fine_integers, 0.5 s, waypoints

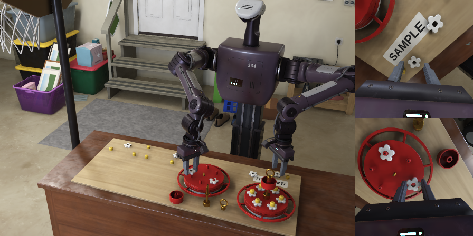R 613 -65 83, 0 0 -100, 85 -52 0, 34. L 399 248 43, 0 0 -100, -73 -68 0, 48. Base. Camera 1754 374 954, -81 -36 -46, -41 91 1
61258,-6488,8264,-27413,-15341,75,3432,39944,24838,4325,-28757,12566,36,4832,0,0,0

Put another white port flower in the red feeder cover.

61299,-6398,5933,-27314,-15531,81,43,39886,24862,2193,-28762,12568,20,4833,1,7,1
